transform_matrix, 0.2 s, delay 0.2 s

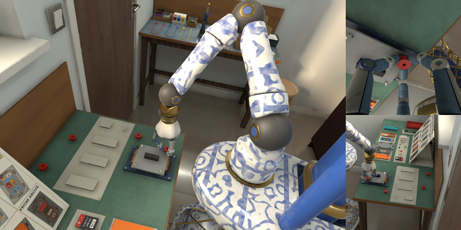R 353 -26 50, -9 5 -99, -98 -17 8, 20, tips 0 -17 146, 17 10 145, -15 9 146. Base. Camera 213 526 737, 18 -72 -66, -93 -35 13
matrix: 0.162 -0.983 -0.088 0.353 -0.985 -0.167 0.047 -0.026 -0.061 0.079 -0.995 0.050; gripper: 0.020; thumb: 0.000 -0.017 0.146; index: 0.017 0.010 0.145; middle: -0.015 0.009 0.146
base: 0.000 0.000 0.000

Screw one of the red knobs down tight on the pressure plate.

matrix: -0.317 -0.948 -0.006 0.350 -0.948 0.317 0.004 -0.027 -0.002 0.007 -1.000 0.048; gripper: 0.005; thumb: 0.000 -0.007 0.142; index: 0.004 0.003 0.139; middle: -0.002 0.001 0.139
